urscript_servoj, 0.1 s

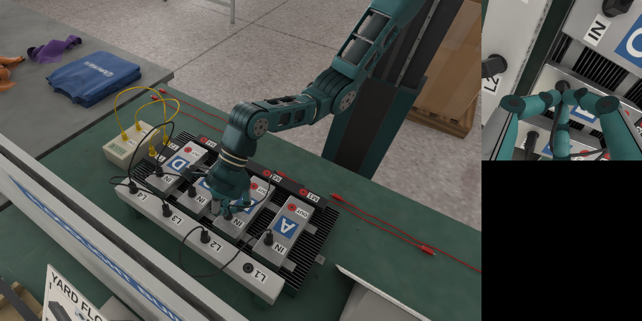R joints 18 29 76 12 -67 162, 585 -147 146, 0 0 -100, -100 2 0, 5, tips 0 -10 151, 8 5 152, -11 6 152. Torso joints 811. Base. Camera 911 99 769, -56 -37 -74, -57 82 3
servoj([0.3224, 0.5066, 1.3218, 0.2084, -1.1615, 2.8190])
rq_move(247)
set_thumb([0.000, -0.010, 0.151])
set_index([0.008, 0.005, 0.152])
set_middle([-0.011, 0.006, 0.152])
set_torso([0.811])
set_base([0.000, 0.000, 0.0000])

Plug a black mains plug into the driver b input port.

servoj([0.3220, 0.5045, 1.3262, 0.2071, -1.1630, 2.8197])
rq_move(202)
set_thumb([0.000, -0.024, 0.152])
set_index([0.022, 0.012, 0.152])
set_middle([-0.022, 0.012, 0.152])
set_base([0.000, 0.000, -0.0002])
